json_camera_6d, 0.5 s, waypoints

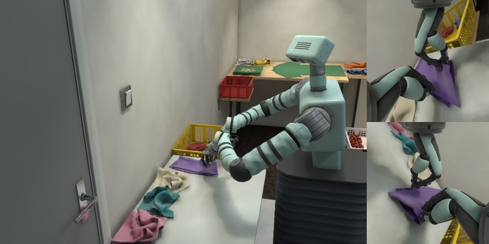R 152 190 1811, 1 94 35, -99 6 -14, 3, tips 13 34 104, 18 48 106, 3 50 104. L 124 218 1745, 2 92 38, 65 28 -70, 0, tips 10 -42 101, 18 -40 104, 3 -48 104. Base. Camera 997, -3 -93 -36
{"right": {"position": [0.152, 0.190, 1.811], "rotation": [0.158, 0.346, -0.925, -0.987, 0.065, -0.145], "gripper": 0.003, "thumb": [0.013, 0.034, 0.104], "index": [0.018, 0.048, 0.106], "middle": [0.003, 0.050, 0.104]}, "left": {"position": [0.124, 0.218, 1.745], "rotation": [0.756, -0.264, 0.600, 0.655, 0.276, -0.704], "gripper": 0.000, "thumb": [0.010, -0.042, 0.101], "index": [0.018, -0.040, 0.104], "middle": [0.003, -0.048, 0.104]}, "base": [0.000, 0.000, 0.000]}

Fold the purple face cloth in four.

{"right": {"position": [0.147, 0.172, 1.805], "rotation": [0.161, 0.346, -0.924, -0.987, 0.065, -0.148], "gripper": 0.000, "thumb": [0.015, 0.054, 0.095], "index": [0.017, 0.033, 0.099], "middle": [0.004, 0.044, 0.102]}, "left": {"position": [0.120, 0.199, 1.739], "rotation": [0.756, -0.264, 0.599, 0.654, 0.275, -0.704], "gripper": 0.000, "thumb": [0.014, -0.042, 0.101], "index": [0.017, -0.038, 0.103], "middle": [0.003, -0.047, 0.104]}, "base": [0.000, 0.000, 0.000]}
